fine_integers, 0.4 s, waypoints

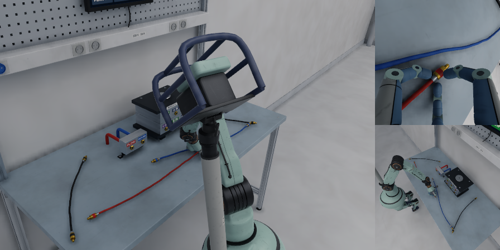R 333 -395 12, 1 -60 -80, -92 -32 22, 25, tips 0 -21 133, 18 10 132, -17 10 133. Base. Camera -363 863 1009, 46 -73 -51, -83 -55 4
33255,-39498,1199,21464,-14107,4885,2533,0,-2089,13263,1831,1035,13247,-1725,1026,13265,0,0,0

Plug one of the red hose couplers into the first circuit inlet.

33255,-39498,799,21393,-14334,3574,1460,0,-1377,13264,1590,950,13254,-1158,636,13239,-16,-28,2
